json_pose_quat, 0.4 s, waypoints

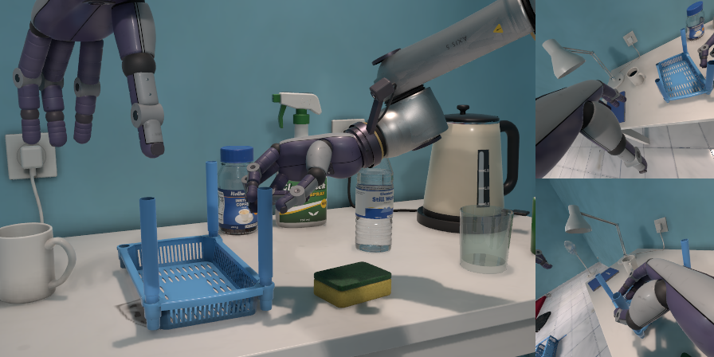R 652 55 151, -27 82 -51, 94 34 5, 26, tips 17 32 136, 24 74 138, 5 74 137, -11 30 87. L 553 309 261, 0 0 -100, -99 -12 0, 106, tips 17 12 136, 28 -115 137, 6 -116 138, -18 -116 134. Camera 105 503 310, 76 -62 -18, -63 -77 -1
{"right": {"position": [0.652, 0.055, 0.151], "rotation": [0.394, -0.489, -0.717, -0.303], "gripper": 0.026, "thumb": [0.017, 0.032, 0.136], "index": [0.024, 0.074, 0.138], "middle": [0.005, 0.074, 0.137], "ring": [-0.011, 0.030, 0.087]}, "left": {"position": [0.553, 0.309, 0.261], "rotation": [0.000, 0.749, -0.663, 0.000], "gripper": 0.106, "thumb": [0.017, 0.012, 0.136], "index": [0.028, -0.115, 0.137], "middle": [0.006, -0.116, 0.138], "ring": [-0.018, -0.116, 0.134]}}

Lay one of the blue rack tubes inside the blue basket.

{"right": {"position": [0.652, 0.056, 0.150], "rotation": [0.393, -0.489, -0.717, -0.303], "gripper": 0.032, "thumb": [0.017, 0.026, 0.137], "index": [0.024, 0.075, 0.138], "middle": [0.005, 0.075, 0.138], "ring": [-0.011, 0.030, 0.088]}}
